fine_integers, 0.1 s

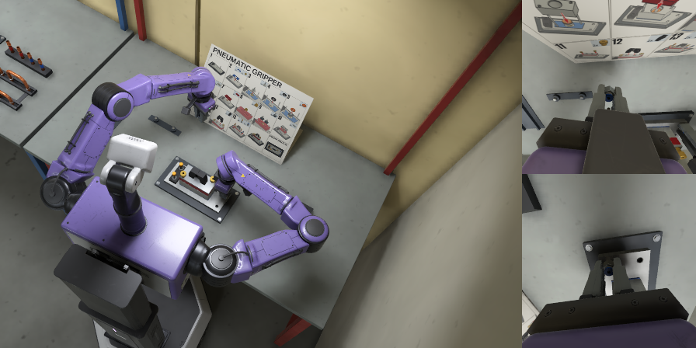R 386 -129 44, 0 0 -100, -100 6 0, 19. L 600 79 98, 0 0 -100, -35 -94 0, 17. Base. Camera -275 -341 1547, 46 8 -88, 40 -91 13
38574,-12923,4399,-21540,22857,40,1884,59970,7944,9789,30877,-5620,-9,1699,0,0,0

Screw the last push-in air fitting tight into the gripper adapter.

38585,-12908,4388,-21544,22854,42,2998,59977,7934,9798,30875,-5623,-7,42,3,1,-2
